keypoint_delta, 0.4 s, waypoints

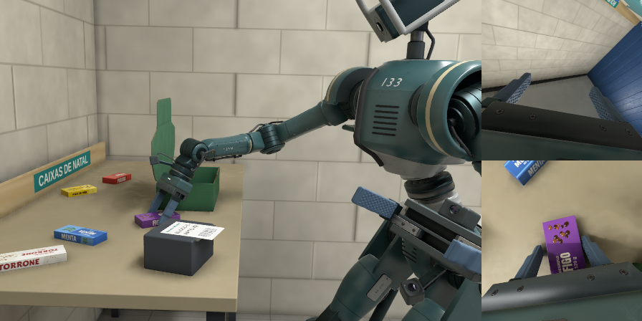R -219 370 1145, -45 84 -30, -54 1 84, 72. L 176 142 440, -73 -39 -56, 52 21 -83, 110. Base. Camera 388, 0 18 98, 100 -2 0

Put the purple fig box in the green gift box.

R501500500496499505504499495 L500500501 B500500500
